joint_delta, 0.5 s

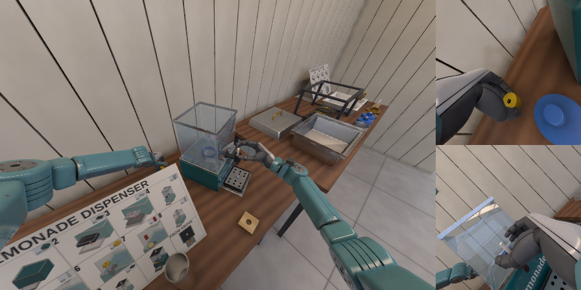R joints 42 12 -24 57 123 -50 -14, 601 -32 200, -16 99 4, 98 15 12, 47, tips 15 16 125, 21 78 126, 4 78 125. L joints 76 45 -100 70 43 -40 69, 615 359 16, 0 0 -100, -97 -26 0, 32, tips 16 -22 124, 21 -69 125, 4 -70 125. Torso joints 298. Base. Head 6 40. Camera 156 9 603, 76 9 -65, 11 -99 0

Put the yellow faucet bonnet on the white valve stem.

R507514494489522490491500i500500500m500501500 L524510484523510489504485t501484496i499511497m500507498
